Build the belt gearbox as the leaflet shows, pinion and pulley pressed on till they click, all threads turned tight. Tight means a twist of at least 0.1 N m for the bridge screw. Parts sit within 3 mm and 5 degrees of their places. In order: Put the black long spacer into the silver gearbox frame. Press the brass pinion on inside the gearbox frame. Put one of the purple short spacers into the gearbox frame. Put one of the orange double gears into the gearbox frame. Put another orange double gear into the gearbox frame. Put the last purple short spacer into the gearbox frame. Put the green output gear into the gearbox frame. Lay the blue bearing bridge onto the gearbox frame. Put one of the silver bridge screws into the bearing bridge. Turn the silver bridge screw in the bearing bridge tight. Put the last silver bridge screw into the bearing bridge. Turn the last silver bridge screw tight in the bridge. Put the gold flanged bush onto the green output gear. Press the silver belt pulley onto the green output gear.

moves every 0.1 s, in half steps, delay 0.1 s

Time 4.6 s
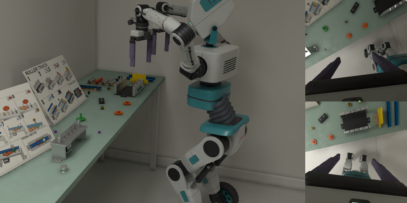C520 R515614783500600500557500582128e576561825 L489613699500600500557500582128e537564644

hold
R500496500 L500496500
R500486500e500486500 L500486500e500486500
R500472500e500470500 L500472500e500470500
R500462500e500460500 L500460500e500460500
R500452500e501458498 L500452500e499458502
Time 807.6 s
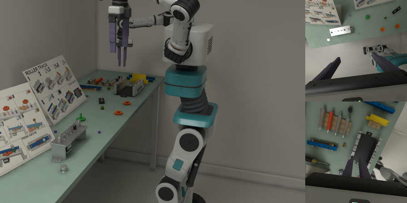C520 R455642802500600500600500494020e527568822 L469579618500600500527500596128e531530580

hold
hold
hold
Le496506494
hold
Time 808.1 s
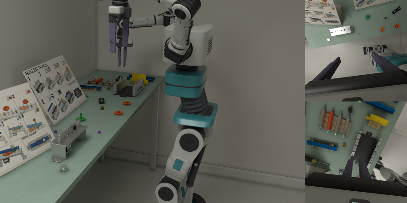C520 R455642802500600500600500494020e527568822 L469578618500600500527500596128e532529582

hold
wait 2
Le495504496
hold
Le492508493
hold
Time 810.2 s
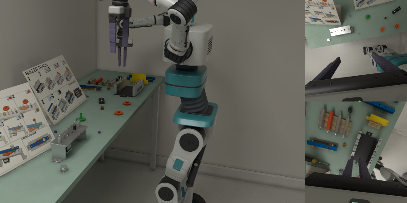C520 R455642802500600500600500494020e528568822 L469579618500600500527500596128e529533578

hold
hold
Le493508495
hold
hold
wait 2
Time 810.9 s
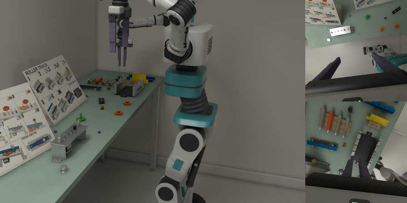C520 R455642802500600500600500494020e528568822 L469578618500600500527500596128e528534577

hold
Le510488508
Le522472521
Le525472525
hold
hold
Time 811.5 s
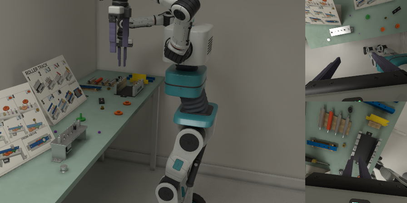C520 R455643802500600500600500494020e527568822 L469579618500600500527500596128e531530581

hold
hold
hold
Le496506494
hold
hold
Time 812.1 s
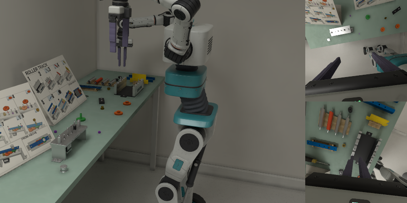C520 R455642802500600500600500494020e528568822 L468578618500600500527500596128e531530581

hold
hold
hold
Le494508493
hold
hold
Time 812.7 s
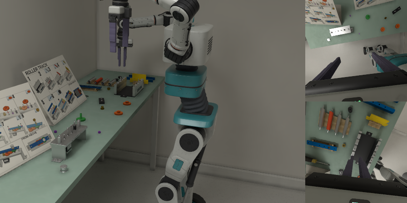C520 R455643802500600500600500494020e528568822 L469579618500600500527500596128e531531580

hold
hold
Le495504496
hold
Le494506493
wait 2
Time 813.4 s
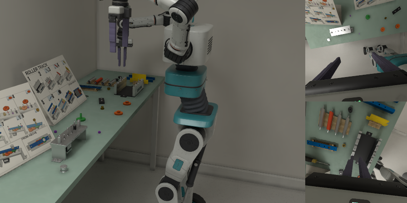C520 R455642802500600500600500494020e527568822 L468579618500600500527500596128e529532579

hold
hold
hold
Le493508495
hold
hold
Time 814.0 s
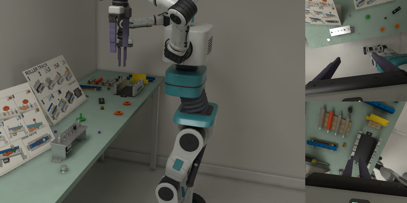C520 R455643802500600500600500494020e527568822 L469579618500600500527500596128e529533578

hold
hold
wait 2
Le493506495
hold
hold
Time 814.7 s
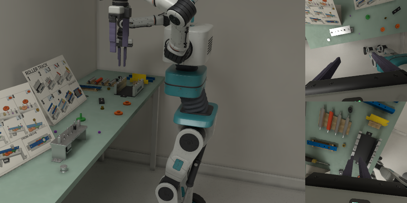C520 R455642802500600500600500494020e528568822 L468578618500600500527500596128e528534577

hold
hold
Le505494504
Le518480515
Le525472525
Le522476521
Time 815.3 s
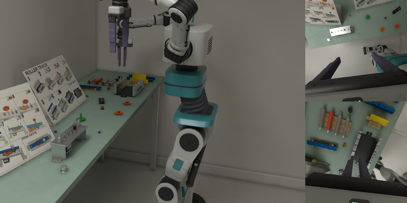C520 R455642802500600500600500494020e527568822 L468579617500600500527500596128e529532579

hold
hold
hold
hold
hold
Le494508493
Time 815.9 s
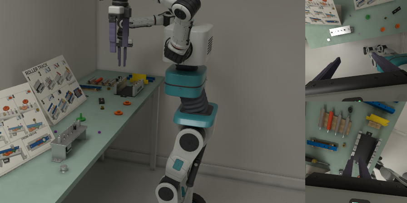C520 R455642802500600500600500494020e527568822 L468579618500600500527500596128e532529581

hold
hold
hold
hold
hold
Le492508493
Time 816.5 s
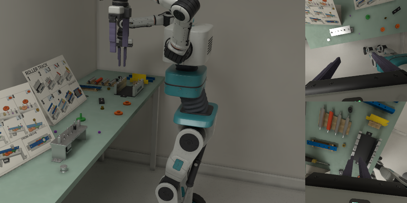C520 R455642802500600500600500494020e528568822 L468579618500600500527500596128e531530581

hold
hold
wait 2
Le495504496
hold
Le493506495
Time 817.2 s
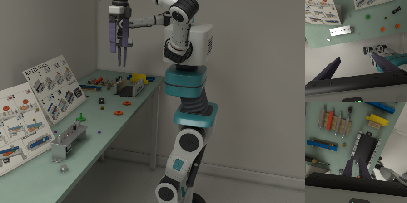C520 R455642802500600500600500494020e527568822 L469579618500600500527500596128e530532579

hold
hold
hold
hold
Le495506496
hold
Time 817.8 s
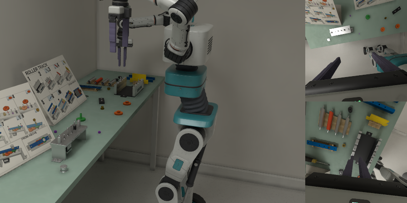C520 R455642802500600500600500494020e527568822 L468579618500600500527500596128e529533579

hold
hold
hold
Le495504496
hold
hold
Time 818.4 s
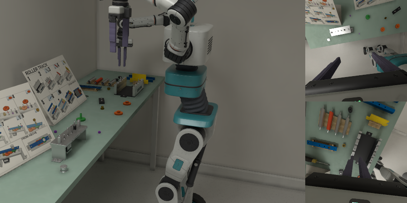C520 R455642802500600500600500494020e527568822 L468578618500600500527500596128e528534578

hold
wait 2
Le513486511
Le525472525
Le523474524
hold
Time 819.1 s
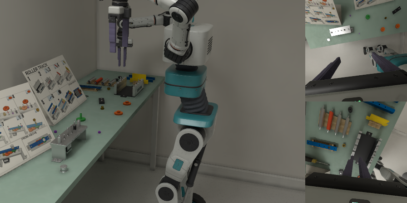C520 R455642802500600500600500494020e527568822 L468579617500600500527500596128e531531580

hold
hold
hold
hold
hold
Le496506494
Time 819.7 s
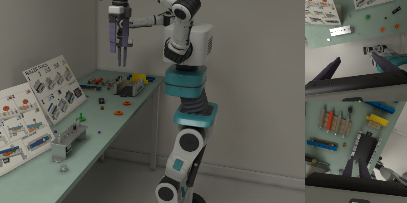C520 R455642802500600500600500494020e527568822 L469579618500600500527500596128e532529581

hold
hold
hold
Le494506493
hold
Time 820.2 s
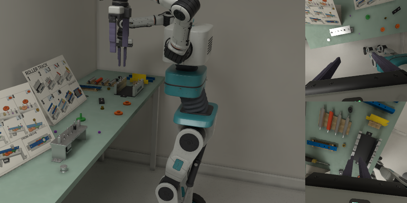C520 R455642802500600500600500494020e527568822 L468579618500600500527500596128e531530581

Le493508495
hold
hold
hold
hold
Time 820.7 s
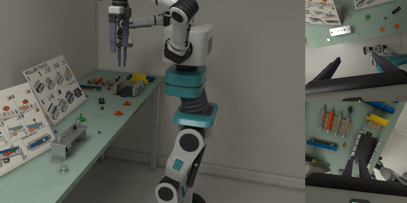C520 R455642802500600500600500494020e528568822 L469579618500600500527500596128e530532579

hold
Le494506493
hold
hold
hold
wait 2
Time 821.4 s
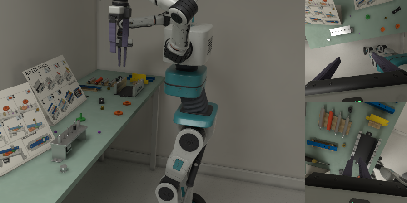C520 R455642802500600500600500494020e527568822 L468579618500600500527500596128e529532579

Le493508495
hold
hold
hold
hold
hold
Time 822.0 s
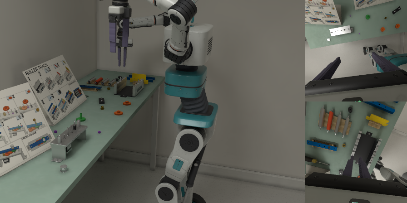C520 R455642802500600500600500494020e527568822 L469579618500600500527500596128e528533578

Le495504496
hold
hold
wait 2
Le511486511
Le524472522
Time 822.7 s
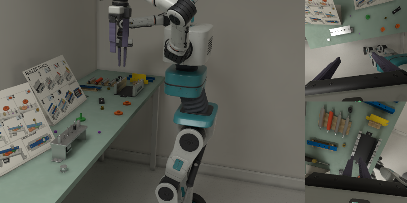C520 R455642802500600500600500494020e527568822 L469579618500600500527500596128e528534577

Le523474524
hold
hold
hold
hold
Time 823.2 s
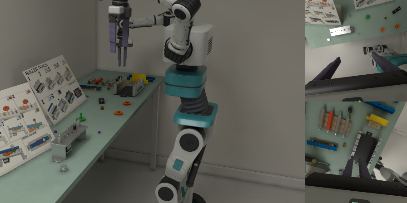C520 R455642802500600500600500494020e528568822 L468579618500600500527500596128e532529581

hold
hold
hold
Le494506493
hold
hold
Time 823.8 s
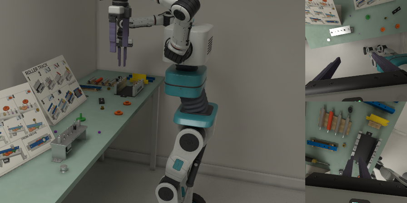C520 R455642802500600500600500494020e528568822 L468579618500600500527500596128e531530581

hold
hold
hold
Le494506493
hold
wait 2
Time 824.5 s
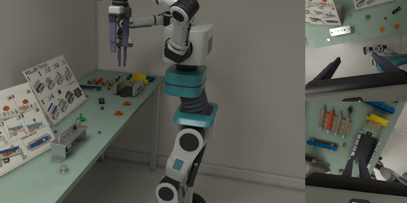C520 R455642802500600500600500494020e527568822 L469579618500600500527500596128e530531580

hold
Le495506496
hold
Le493508495
hold
hold
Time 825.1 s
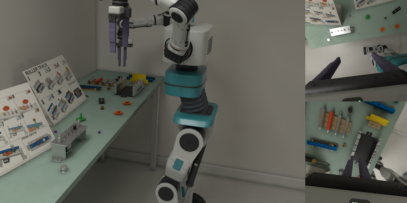C520 R455642802500600500600500494020e527568822 L468579618500600500527500596128e529532579

hold
hold
hold
Le495506496
hold
hold
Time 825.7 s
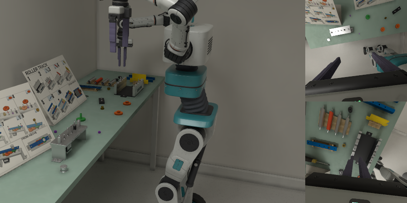C520 R455642802500600500600500494020e528568822 L469579618500600500527500596128e529533578

hold
hold
hold
Le494506493
hold
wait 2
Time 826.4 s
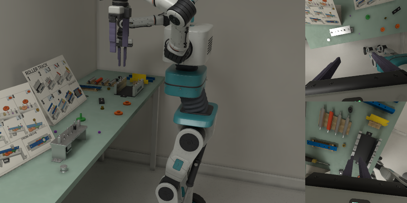C520 R455642802500600500600500494020e527568822 L468579618500600500527500596128e528534577

hold
hold
Le511486511
Le523472524
Le525472525
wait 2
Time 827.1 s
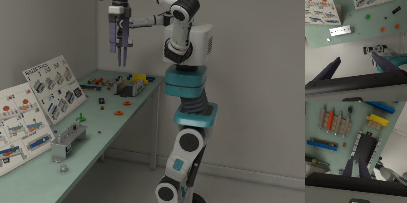C520 R455643802500600500600500494020e527568822 L469579618500600500527500596128e531530581

hold
hold
hold
Le494508493
hold
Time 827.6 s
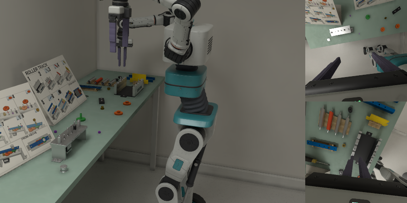C520 R455642802500600500600500494020e527568822 L469578618500600500527500596128e532529581

hold
hold
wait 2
Le495506496
hold
hold
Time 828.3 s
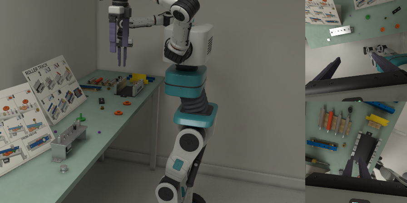C520 R455642802500600500600500494020e528568822 L469579618500600500527500596128e531531580

hold
hold
Le492506493
hold
hold
hold
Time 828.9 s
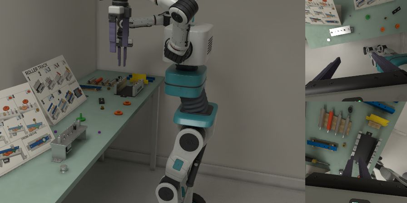C520 R455642802500600500600500494020e527568822 L468579617500600500527500596128e530532579

hold
Le495508496
hold
Le494506493
hold
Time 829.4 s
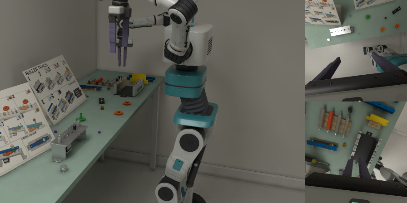C520 R455642802500600500600500494020e528569822 L468579617500600500527500596128e529533578

hold
hold
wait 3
Le495506496
hold
hold
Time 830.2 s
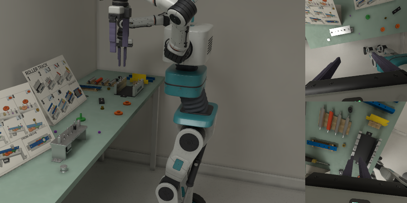C520 R455642802500600500600500494020e527568822 L469579618500600500527500596128e528534577

hold
hold
Le504494506
Le517480517
Le525472525
Le520478521
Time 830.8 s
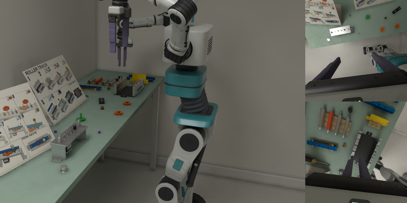C520 R455642802500600500600500494020e528568822 L468579617500600500527500596128e529532579

hold
hold
hold
hold
Le494506493
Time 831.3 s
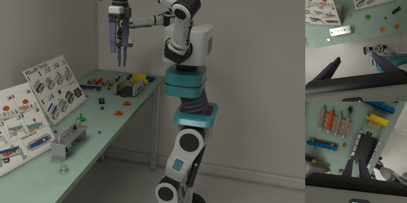C520 R455642802500600500600500494020e527568822 L468579617500600500527500596128e532529582

hold
hold
hold
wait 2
Le494508493
hold
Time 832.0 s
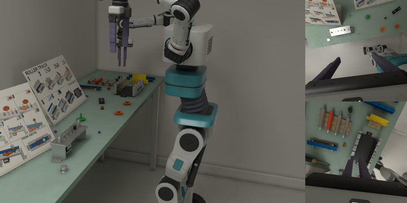C520 R455642802500600500600500494020e527568822 L468579618500600500527500596128e531530581

hold
hold
Le494506493
hold
Le494506493
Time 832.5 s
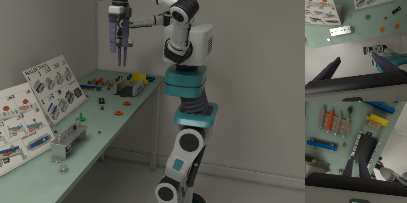C520 R455642802500600500600500494020e528568822 L469578618500600500527500596128e530532579

hold
hold
hold
hold
Le495506496
hold
